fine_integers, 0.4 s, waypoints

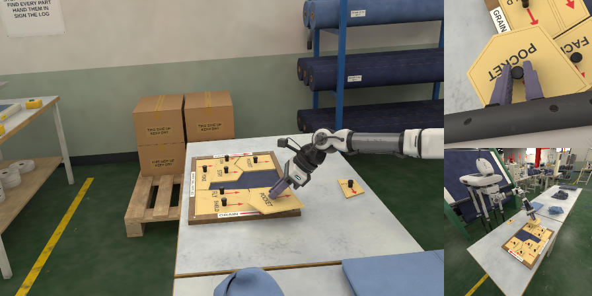R 869 57 81, 65 -15 -74, -22 -98 0, 17. Base. Camera 1030 1120 647, -2 -93 -36, -100 4 -7
86913,5708,8062,28448,-3145,10920,1671,0,0,0

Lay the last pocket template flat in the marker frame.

87656,-10933,8002,27873,-4686,10698,0,18,-13,0
